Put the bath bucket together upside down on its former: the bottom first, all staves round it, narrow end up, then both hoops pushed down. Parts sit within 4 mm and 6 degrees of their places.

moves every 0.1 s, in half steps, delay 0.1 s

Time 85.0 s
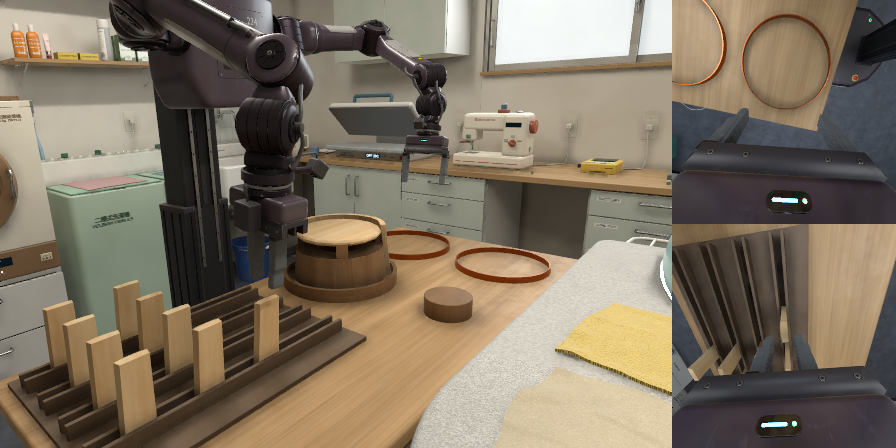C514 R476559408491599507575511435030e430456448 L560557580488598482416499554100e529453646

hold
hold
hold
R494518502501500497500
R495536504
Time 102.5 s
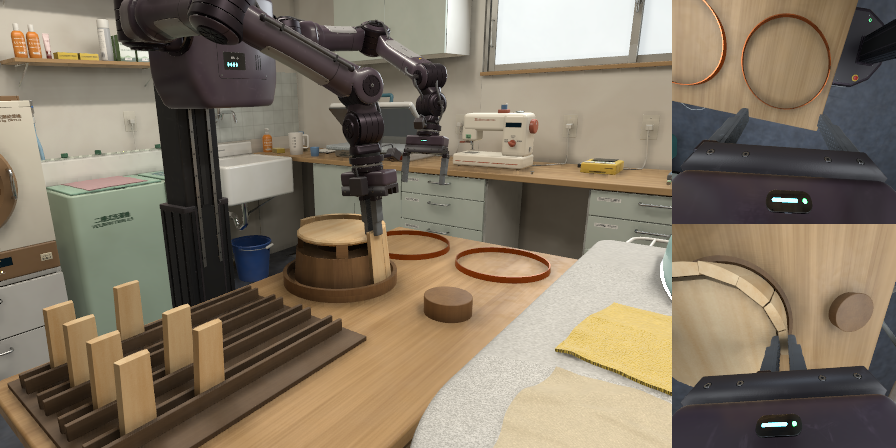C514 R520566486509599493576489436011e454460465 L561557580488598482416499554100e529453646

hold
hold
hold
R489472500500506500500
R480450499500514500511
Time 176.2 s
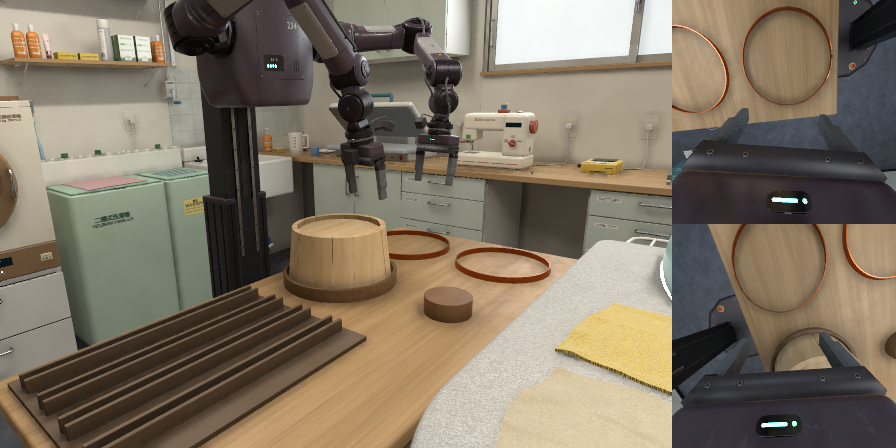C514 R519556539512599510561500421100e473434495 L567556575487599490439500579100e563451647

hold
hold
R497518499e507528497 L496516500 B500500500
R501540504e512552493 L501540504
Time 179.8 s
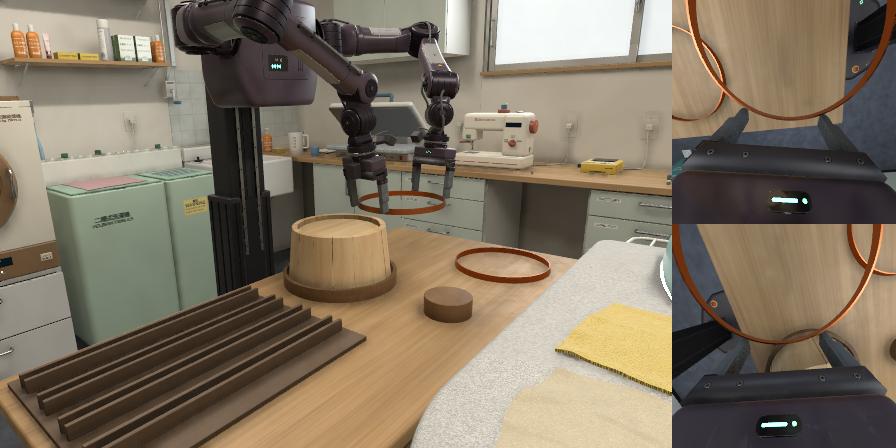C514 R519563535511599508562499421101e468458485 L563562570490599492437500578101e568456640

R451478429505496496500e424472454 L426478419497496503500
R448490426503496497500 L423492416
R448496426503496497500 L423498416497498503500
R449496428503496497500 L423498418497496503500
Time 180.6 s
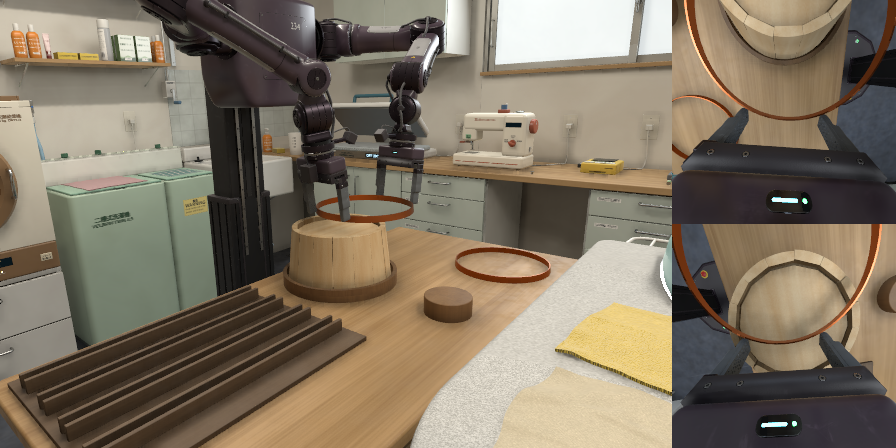C514 R494559500511599509567499426101e431451469 L535560538490599492432499573101e566457608

R454498436504496499500 L430496424
R462496446503496497500e439512502 L440494433494498502500
R473496463e455516505 L453496450
R486496480e475508503 L465496464495500504500
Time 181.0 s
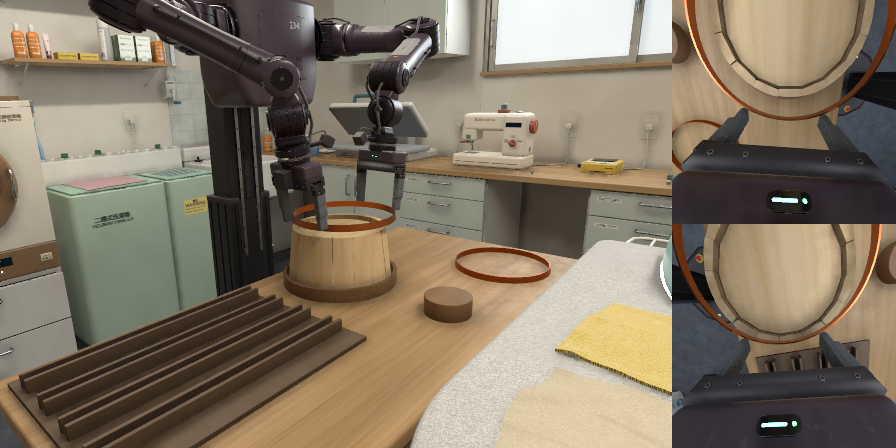C514 R483560485511599510570500428101e413454468 L523560523490599492430499572101e559460592

R497496497e492502501 L478496481495500504500
Re500502500
hold
hold
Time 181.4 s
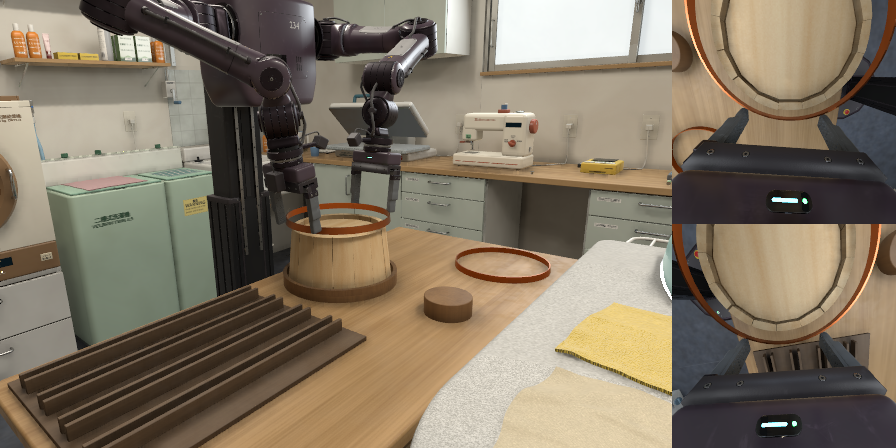C514 R481560482511599510570500428101e409454468 L521560521490599492430499571101e557461588

hold
R509510512505500496500 L490508495493500505500
R511526513506500493500 L492524497491500505500
R511540513507500491500 L492540497490500508500
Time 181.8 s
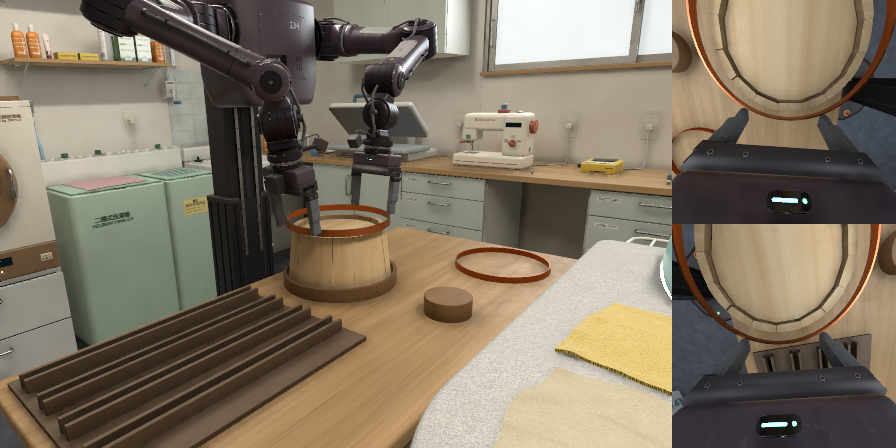C514 R481562482511599511570500428101e409455468 L521562521489599490430499571101e557462589

R509548512509500490500 L490548495490500508500
R509552512509500490500 L490554495489500511500
R509552512509500490500 L489554494489500511500
R511548511509500490500 L492548495490500508500
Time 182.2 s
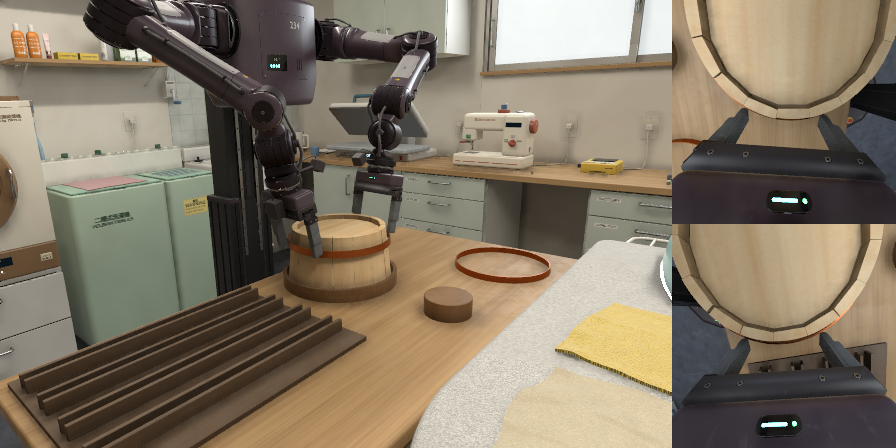C514 R481574482516598515570500428101e410460468 L521574521484598485430499571101e557469591

R511540511507500491500 L492540495491500505500
R509528512 L490528495493500505500
R509520512 L489520494
R511514511 L491514493
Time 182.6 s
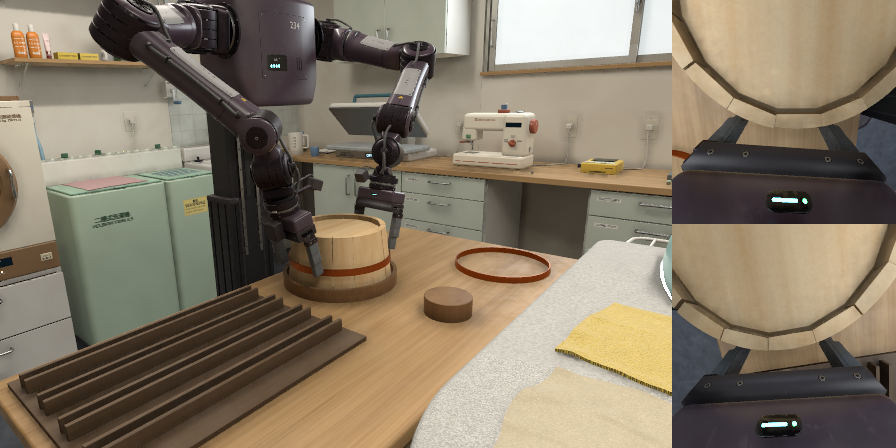C514 R481583482519596518570500428101e412465469 L521583521482597483430499571101e557475592

R511510511 L491510493
R511508511 L489508494
R511504511 L490506495
R510500509
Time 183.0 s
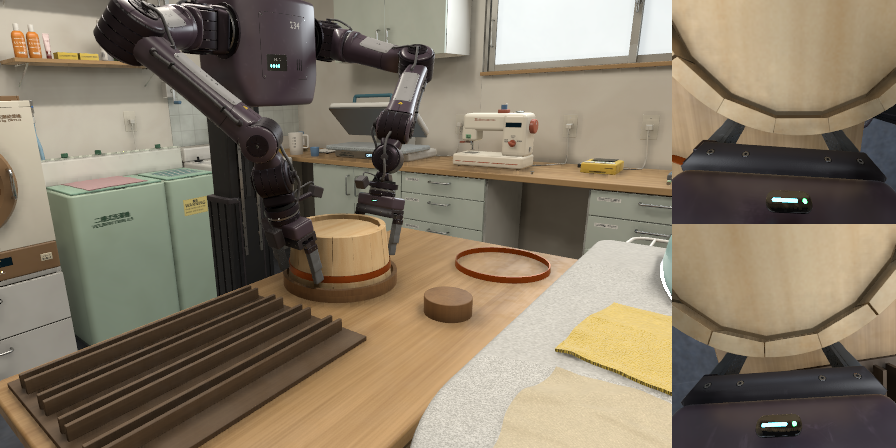C514 R481586482519597518570500428101e414466469 L521586521482597483430499571101e556477592

hold
hold
R501494502 L499494503
R491488493503500497500 L509488512495500504500
R482472486506500493500 L526472524492500507500
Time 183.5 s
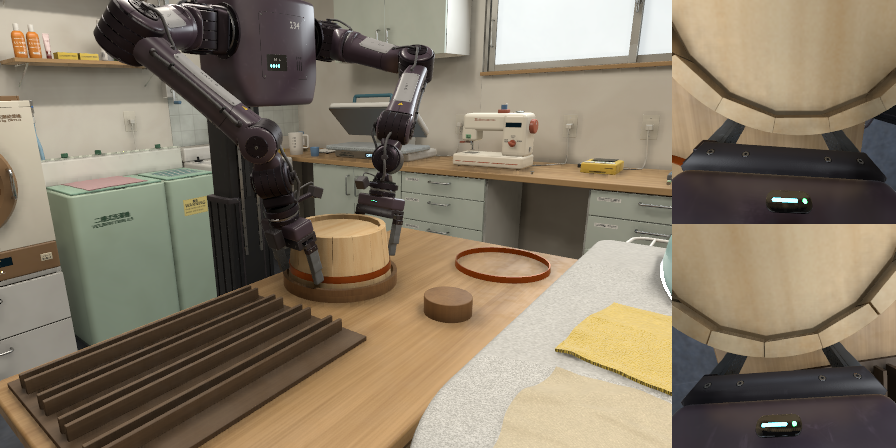C514 R481586482519596519570500428100e413467469 L521586521481597482430500571101e556477592

R479456484510500488500 L543456533488500509500
R479444484513500484500 L561450536488498507500
R479442484514500486500 L578458534489496500460
R486454486513500489500 L599484522492492486460
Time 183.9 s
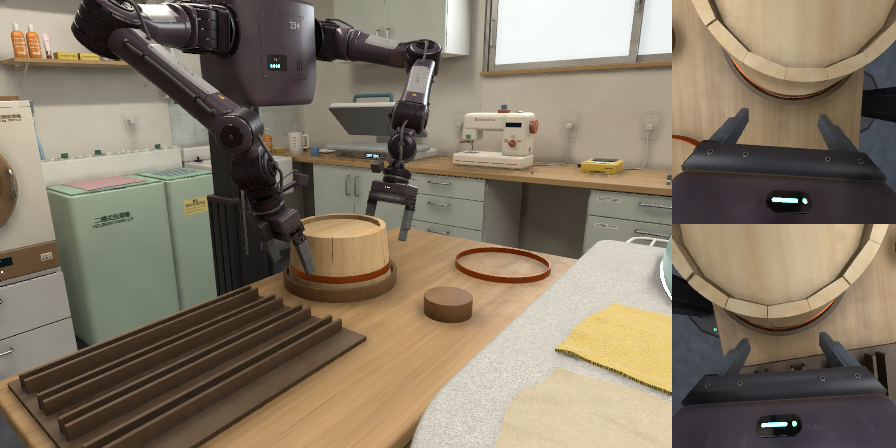C514 R477578478527593525570499428100e402463470 L530578527477594475429501571100e563472606

R492468490511500489500 L615512509497488469460
R493474494511500489500 L625524501499486460500
R494474496511500489500 L625524501501486457500
R492476497509500490500 L621522503501488457460
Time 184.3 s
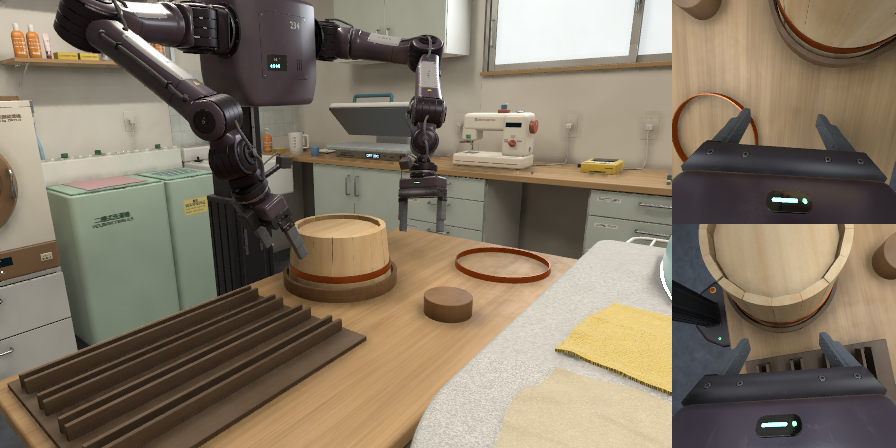C514 R475569475535587534570500428100e394461473 L555579530497596471426518565088e565469611

R493476498507500491500 L614520506501490459460
R496480500508500493500 L590516506502492467460
R498486501 L563510503501496476460
R498494501502500499500 L532504500499498487460
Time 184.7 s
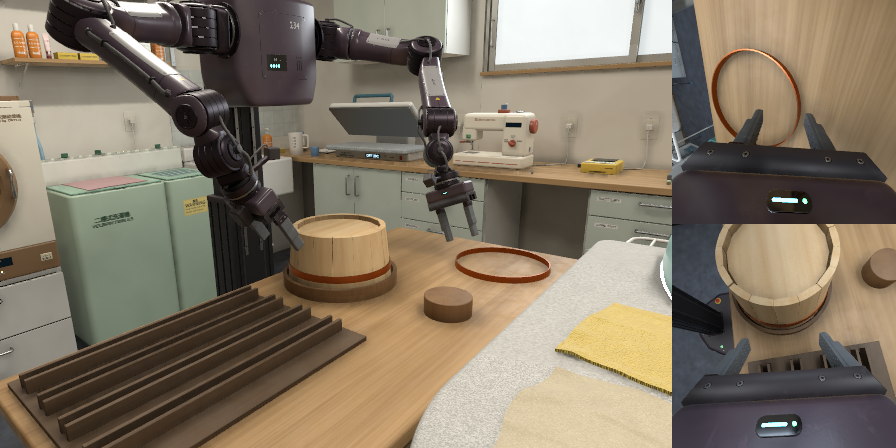C514 R473565474541582539570500428100e390460474 L579583530527592473429538560052e564470608

L510500503500500496462
hold
hold
R499498503
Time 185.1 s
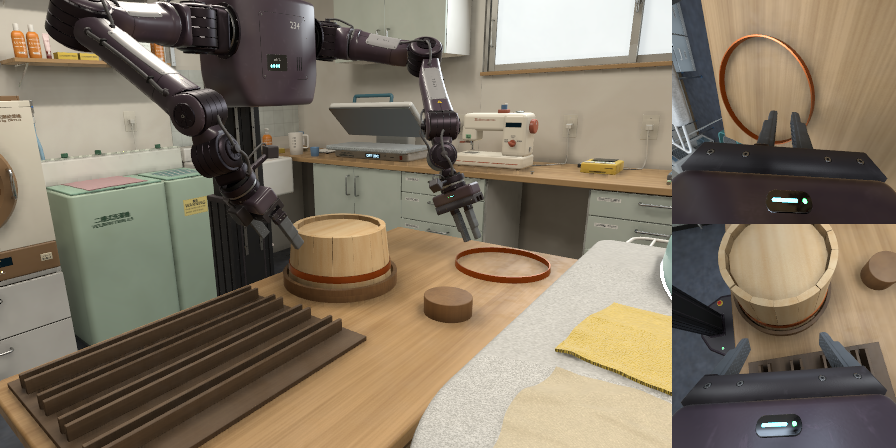C514 R473564474541582540570500428100e390460474 L583584530532591473432542560012e564471606

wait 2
L499500503
hold
R502498506 L500500506
hold
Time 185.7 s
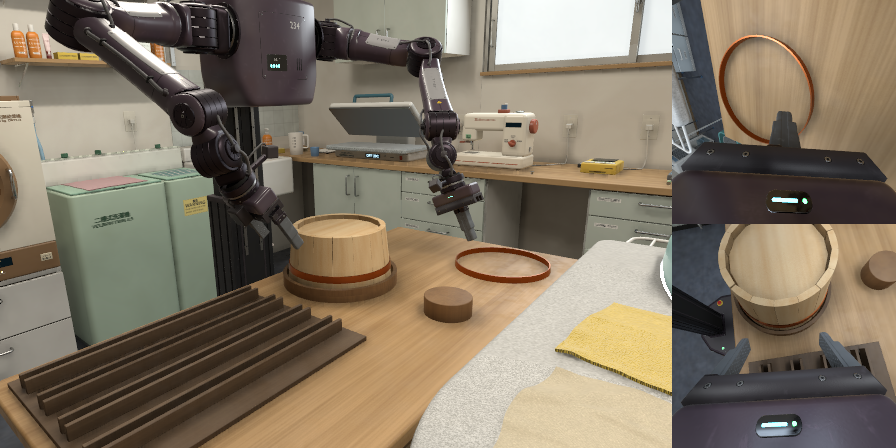C514 R473564474541582540570500428100e390460474 L583584530532591473432542560000e564471606

L500500506
R500498504
hold
hold
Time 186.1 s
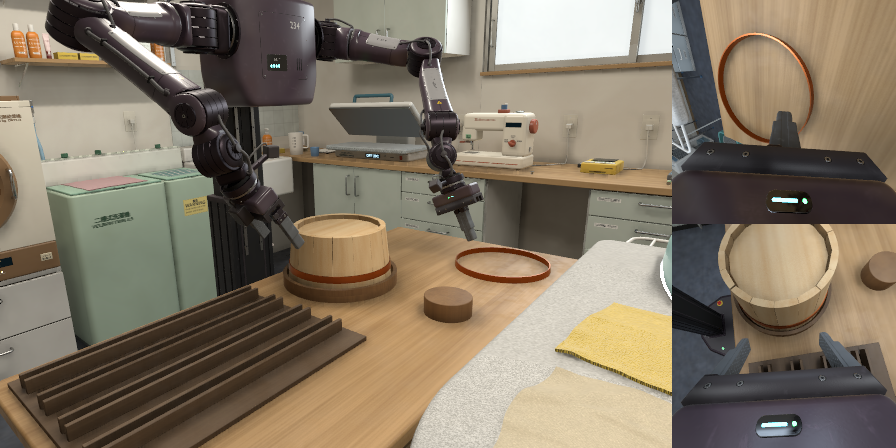C514 R474564474541582540570500428100e390460474 L583584531532591473432542560000e564471607

R499488503 L499512503498498501500
R499472503 L496534501
R505464509 L488548509
R513464518498500501500 L477546518498500501500
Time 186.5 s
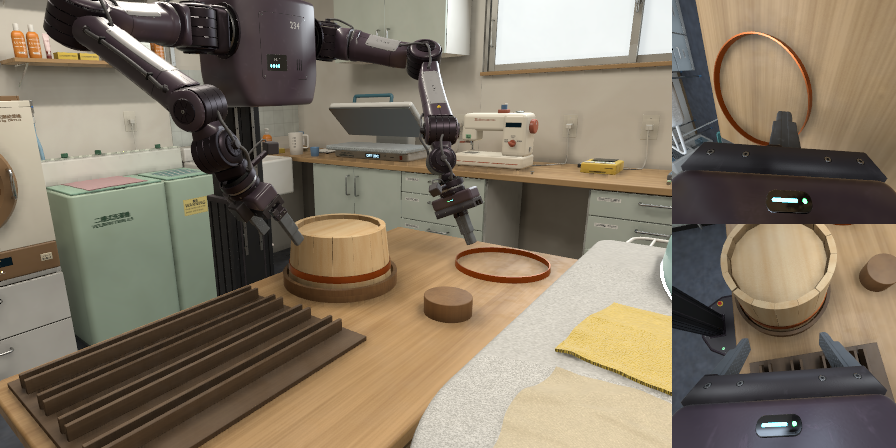C514 R473561474541582540570500428100e388459475 L583588531532591473431542559000e563473606

R526474535495500504500 L462532534
R540486555492502507500 L445514553e508512538
R549492565493504509500e542494482 L435506564e510510550
R551494566493504509500 L433502564e508506542
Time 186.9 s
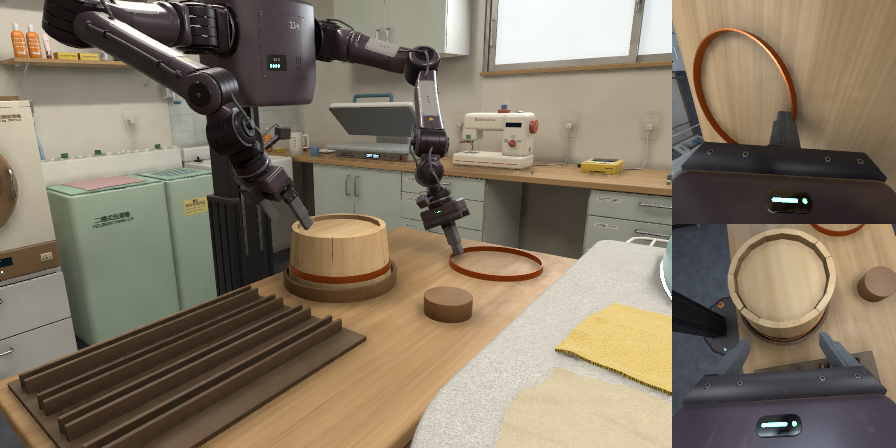C514 R479556481539584537569500428100e389459474 L575595537532591472431542558000e563477610

R550496564490504508500 L432502563e507500534
R549496565492502507500 L431502561e504504533
R549494565493502509500 L432500558e501514547
R549494565493504509500 L432500563e498516546
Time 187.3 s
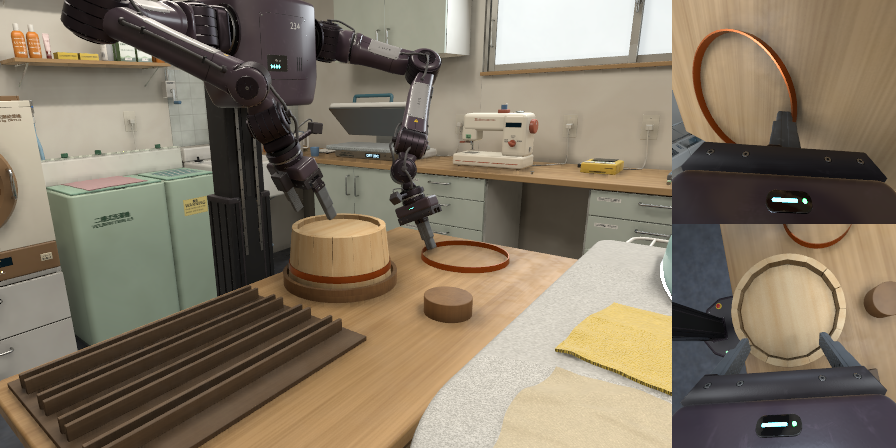C514 R491555496534589531567500426100e401458470 L560595550532591472431542558000e565478619

R549494567492504507500 L434500562
R550494564490502508500 L435500559
R550494564491502510500 L433502560e494518539
R550494564493504509500 L433502560500500500540e492520540
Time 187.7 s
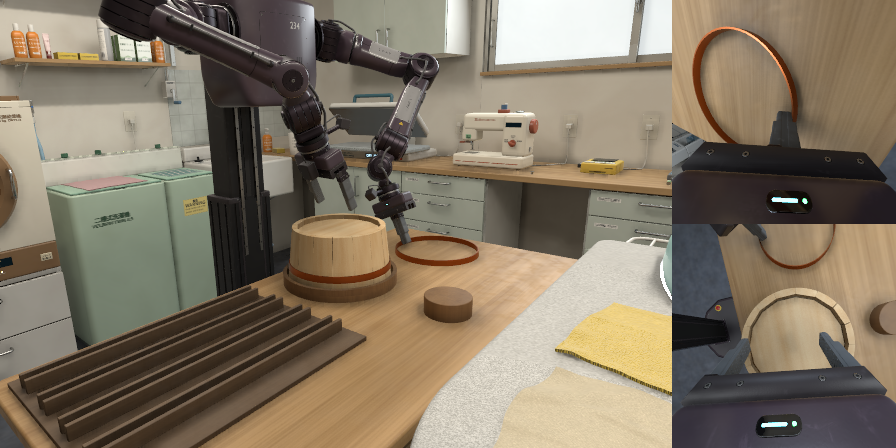C514 R502554510528593524565500424100e419457468 L546595563532591472431542559000e565480628

R549496565493504509500 L445490551500500500540
R549496565493502509500 L464472533500500500540
R551498566491502510500 L500460517502502506540
R554500569491504510500 L541454506505508513540
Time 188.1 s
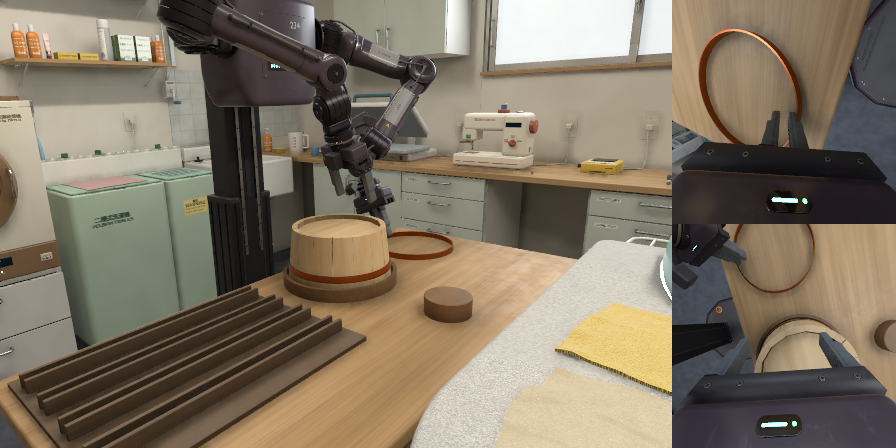C514 R513554524522596518564500423100e443458471 L534592574532590472431543558019e564481635

R553502572493504509500 L575458499509512522540
R550506569493502509500 L591470503513514527540
R539532551492502507500e576516559 L593484509515516528538
R522570528e550534545 L589494509515516528500
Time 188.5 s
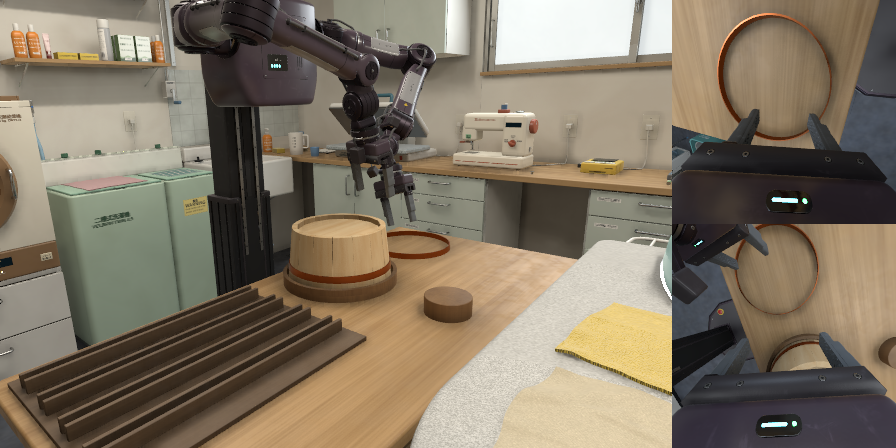C514 R526555539514598512562501421100e466459483 L548584575516596476431528566077e565470646

R506596510 L579502506514516525500
R498604501500500500500 L569504501513514523500
R495592498 L556504502511512517500
R496568500 L542502503507508512500
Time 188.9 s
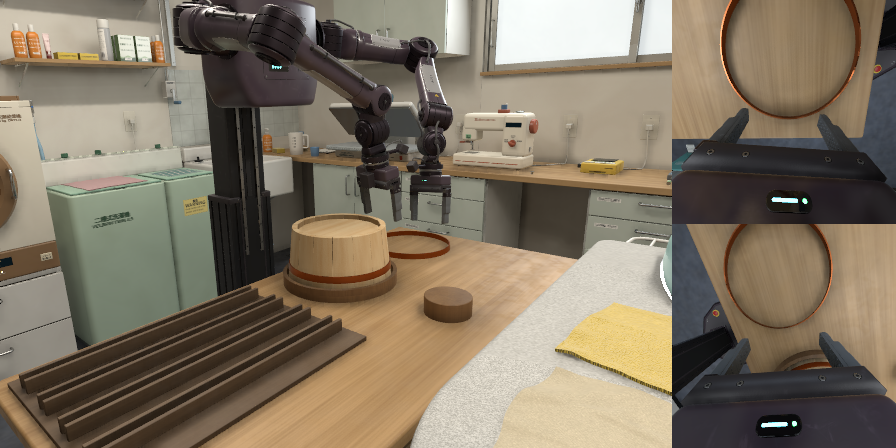C514 R529574543512599510561500421100e473469491 L567584576494599486436507576100e566466643

R496540500 L524502506505504507500
hold
R496500500
R497498499 L496498500500500500500
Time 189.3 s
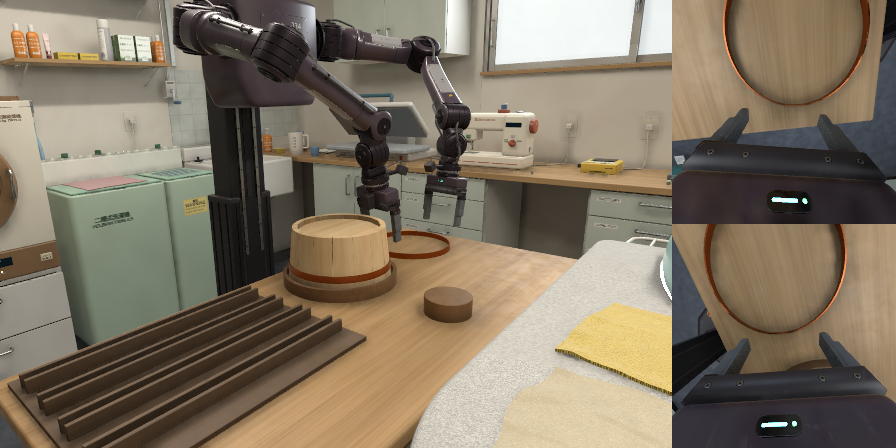C514 R529584543512599510561500421100e474475494 L573585577487599490439500579100e567466638

hold
hold
hold
hold
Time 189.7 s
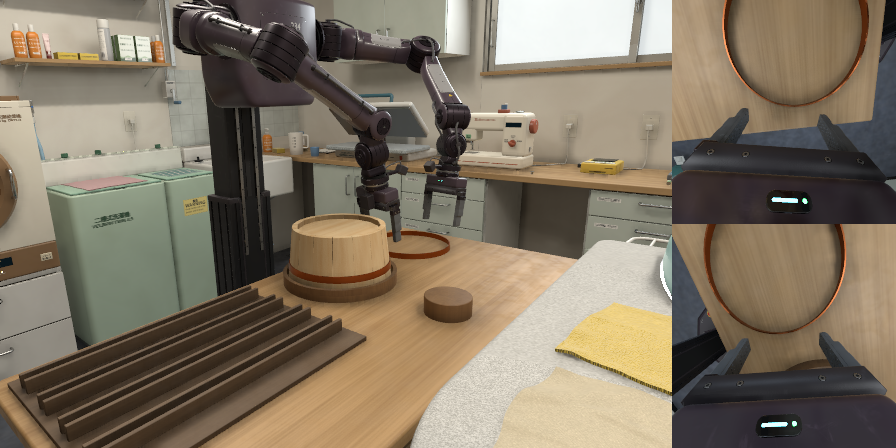C514 R529584543512599510561500421100e474475494 L573585577487599490439500579100e567466638

R495498498 L497496497
hold
hold
hold
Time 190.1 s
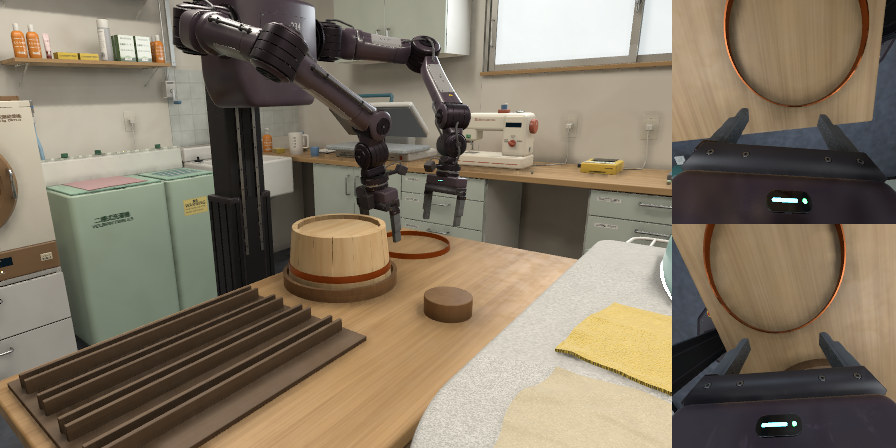C514 R529584543512599510561500421100e474475493 L573585576487599490439500579100e567466638

R496502501 L496502501
R495520504 L491518504500502500500
R492538507 L486534508502502499500
R493542505 L488540507
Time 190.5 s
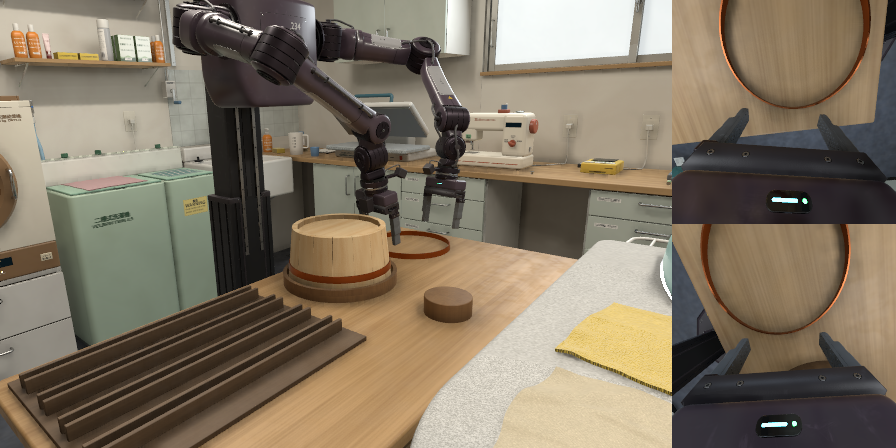C514 R528587544512599510561500421100e474476494 L572588577487599490439500579100e567467637

R494538502 L492536501
R500528504 L493526498
R502516506499502498500 L490514495
R507506508 L487506494
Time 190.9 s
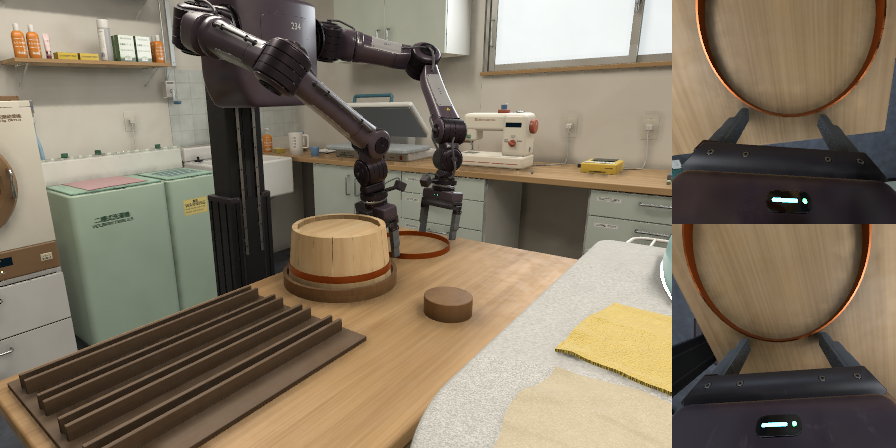C514 R528595545512599510561500421100e474482497 L571595577487599491439500579100e567472634

R508502510 L484500491
R507498508
hold
hold
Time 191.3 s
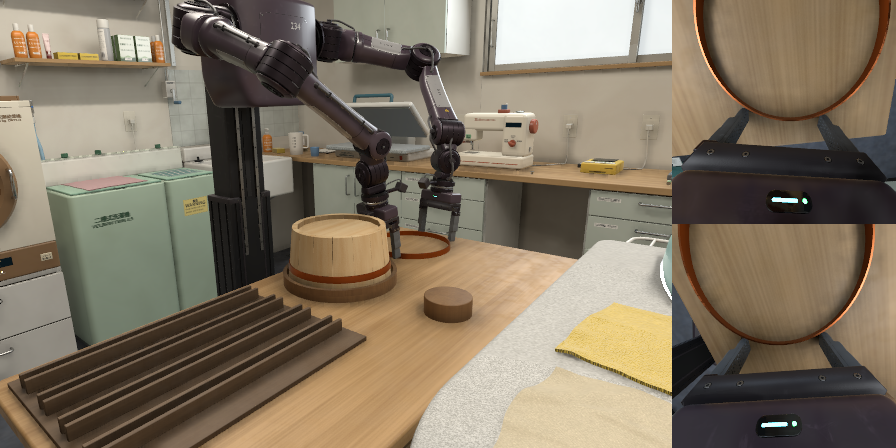C514 R529596545512599508561500420101e475482499 L570596577489599491439500579101e567472634

R507480506 L486480492
R507460506 L486460492
R507434506503500497500 L486436492
R504416505 L484420491
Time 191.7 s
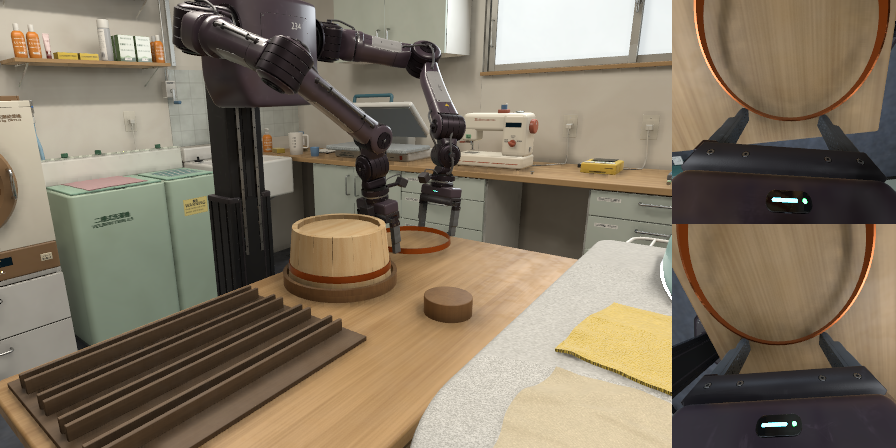C514 R529591545511599508561500420101e475480498 L570590577489599492438500579101e567470635

R497406493 L475408480
R489404483503498497500 L467406470e503460507
R484404474 L462406461497500503500e503462501
R476410466503498497500 L456412457e503466492
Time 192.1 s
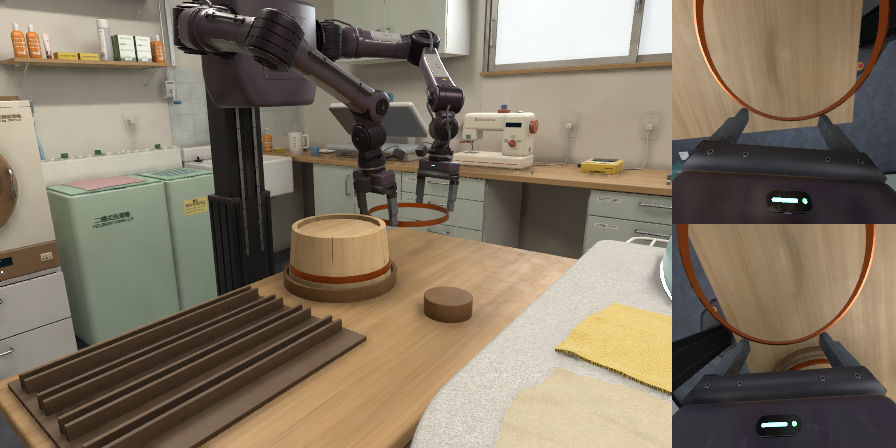C514 R526571541511599508561500421101e472469490 L567571573489599492438500578101e567461640

R467432453503496497500 L442434443497500503500
R455458438 L430460430497498503500
R447480430505496496500 L425480422
R446492426505496496500 L422492419497498503500
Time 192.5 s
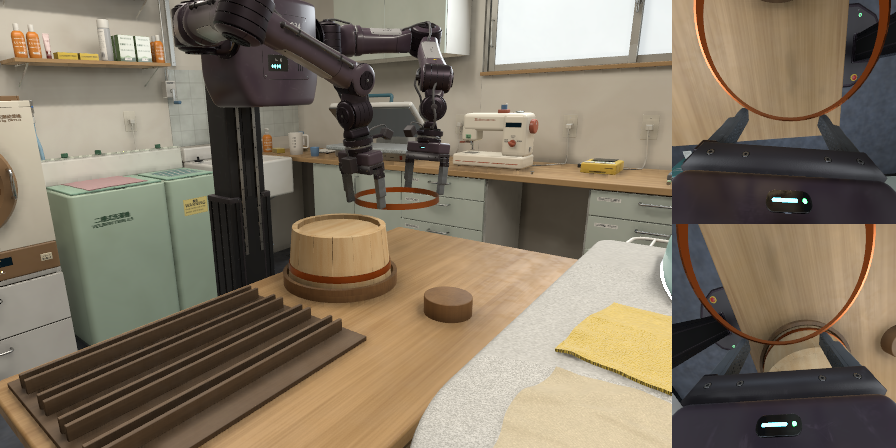C514 R516560528511599508563499422101e460460479 L556560561489599491436500577101e568456635

R446496426503496497500 L422498419497498503500
R446496426503496497500e418484470 L422498419497498503500
R444496427503496497500e418484476 L420496419497498503500
R444494427501496497500 L422496419496498501500
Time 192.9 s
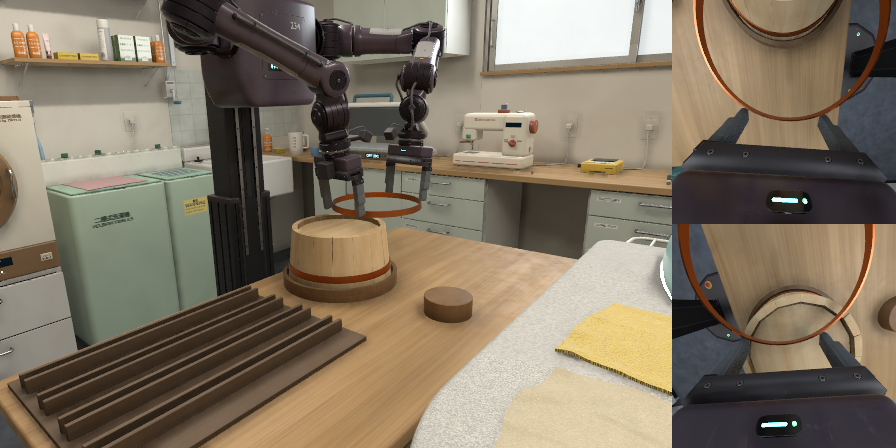C514 R503560510511599510566500425101e442456471 L542560545489599491433499574101e568459618

R447496428503496497500 L422496419496498501500
R447498428503496497500 L422496421
R451496435503496497500 L428496425495498504500
R460494445 L436496435
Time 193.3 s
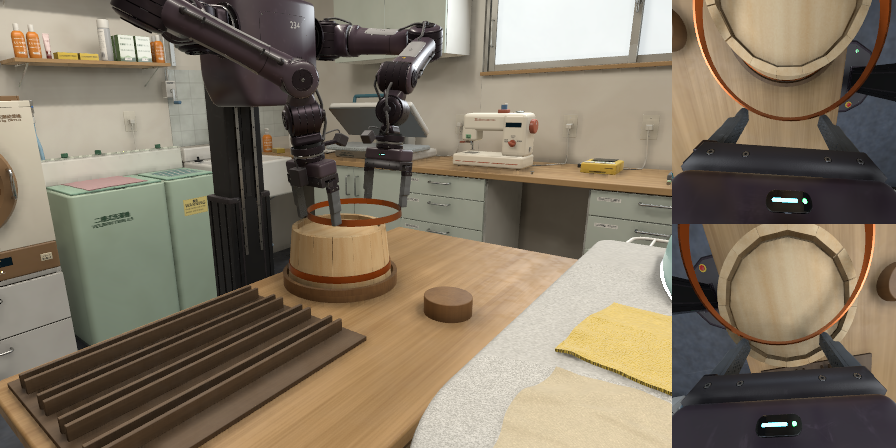C514 R489560493511599510568500427101e422454468 L527560529490599491431499572101e562462599

R473496463501498497500 L451494450494500502500
R486496480501498497500 L464496467494500502500
R498494494 L478496483
hold
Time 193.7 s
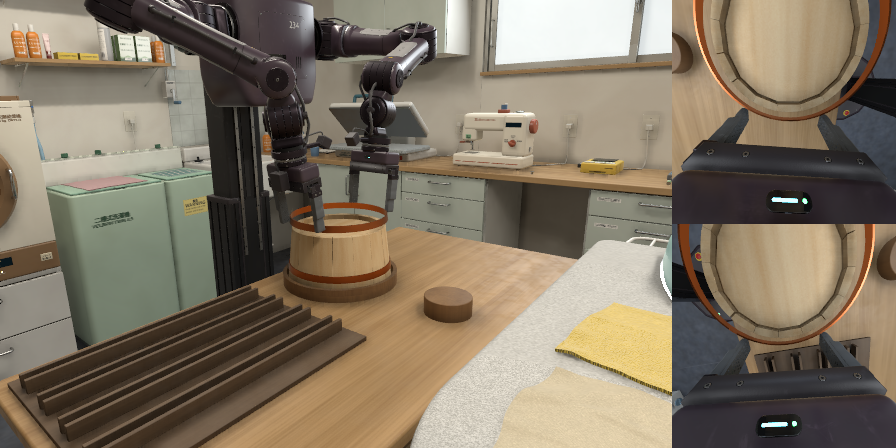C514 R482560484511599510570500428101e412454468 L520560520490599491430500571101e557464589

hold
hold
L489496494
R508498510
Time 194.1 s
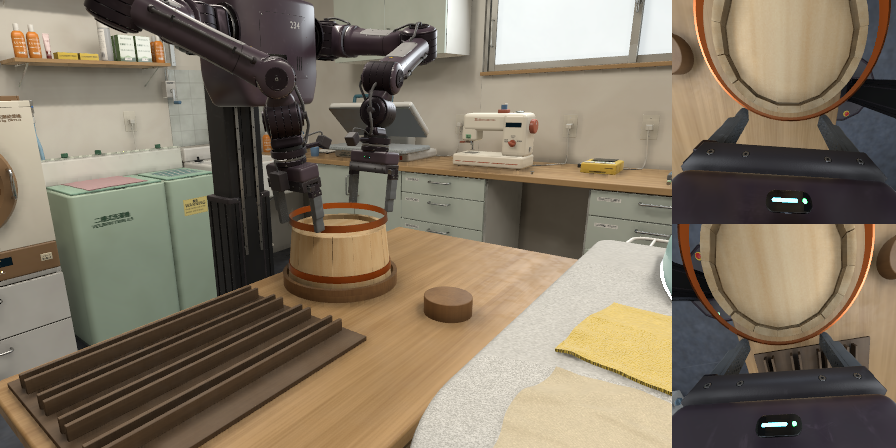C514 R482560484511599510570500428101e411454468 L520560520490599491430500571101e557464588

R510506509505500496500 L490506495495502504500
R510516509 L492516495493502505500
R510518509504500494500 L492520495
R511516511e504520500 L492518495495502504500
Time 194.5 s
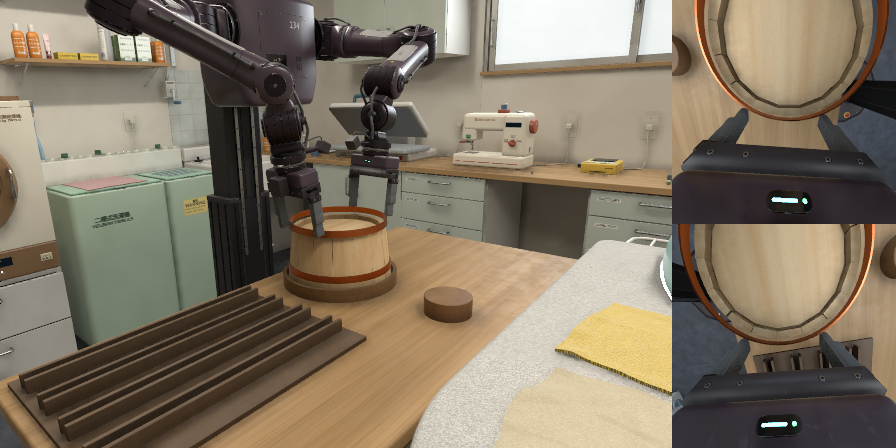C514 R482563483511599511570500428101e412455468 L520563520489599490430500571101e557465589

R508516510 L490516495495502504500e497510499
R508516510505500496500 L488516496e497508499
R508514510 L490514495495502504500e497510499
R509512512502500495500 L490514497495502504500e498512501
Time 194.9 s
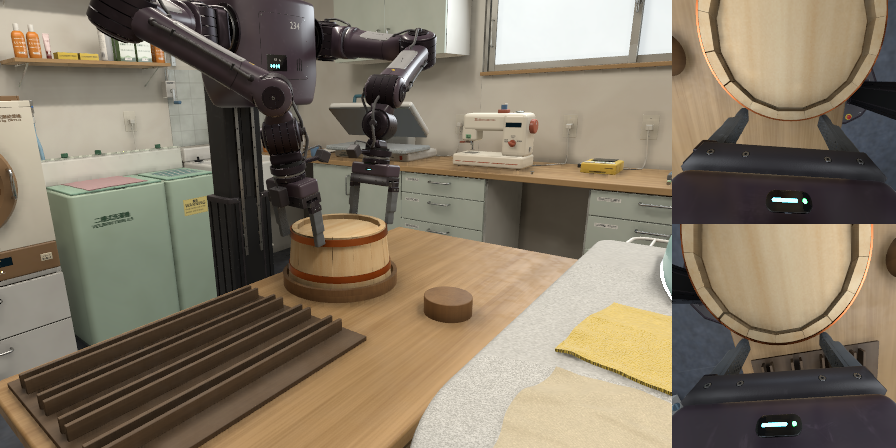C514 R482568483512599512569500428101e412458468 L520568520488599489430500571101e556467589

R510508509 L490510495
R510506509 L490506495
hold
hold
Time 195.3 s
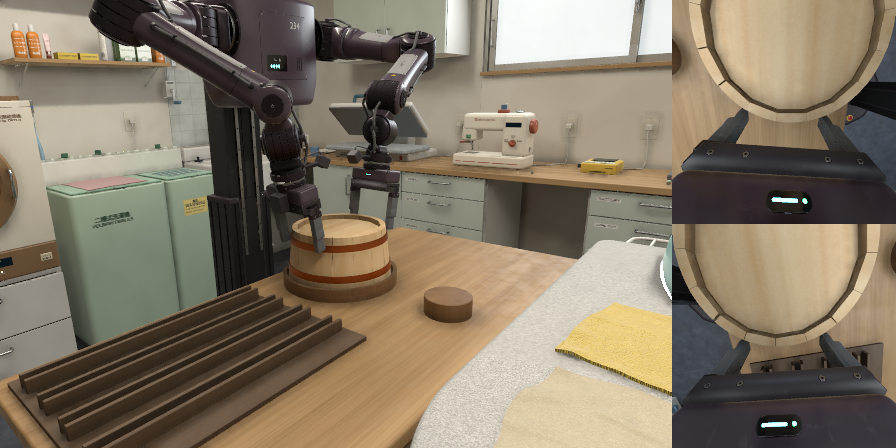C514 R482570484513598512569500428101e413459468 L520570520488599488430500571101e556469589

hold
R499492498 L498494505
R489486487504498494500 L510488515494502507500
R470472473514500486500 L527472532484500515500
R457458465523500476500 L541458544475500525500
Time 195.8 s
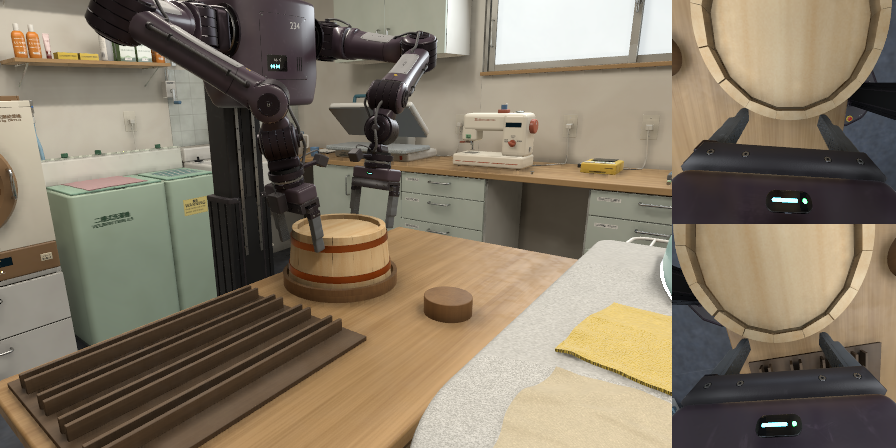C514 R482569482515598514570500429100e410458468 L521569521486598487430500572100e558469592

R450446459529500470500 L548448552471500530500
R447444456531500469500 L551444553469500531500
R456452459528500472500 L543452546472500528500
R469464469520500479500 L532464533480500521500
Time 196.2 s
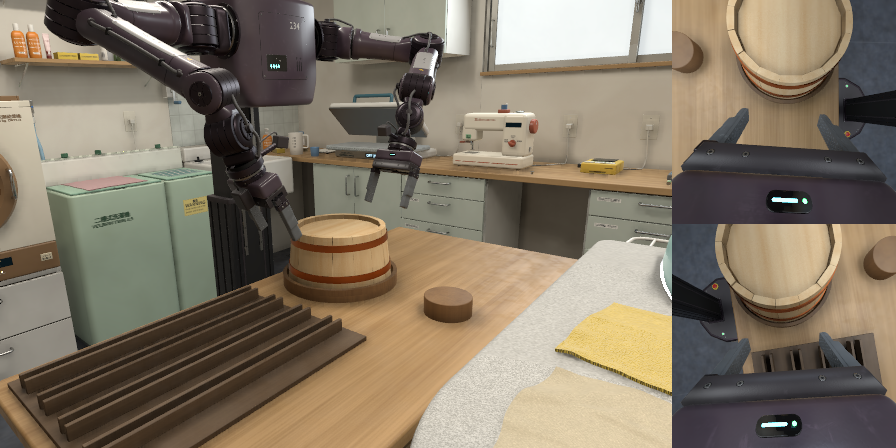C514 R472560474531590530570500428100e387458475 L529560529470590470430500571100e568466621

R483480483511500489500 L517480517490502512500
hold
hold
R499500503500500500500 L499500503
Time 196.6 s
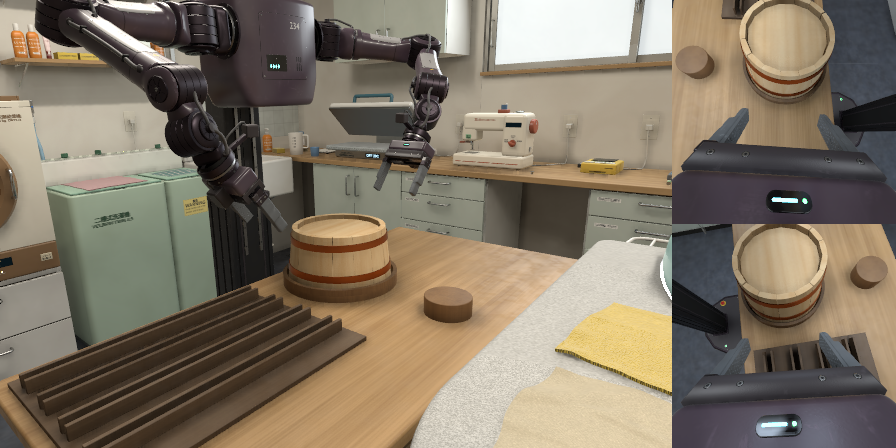C514 R467554468543581541570500428100e383458478 L535554535458581459430500572100e568466633

hold
hold
hold
R501498504 L501500504
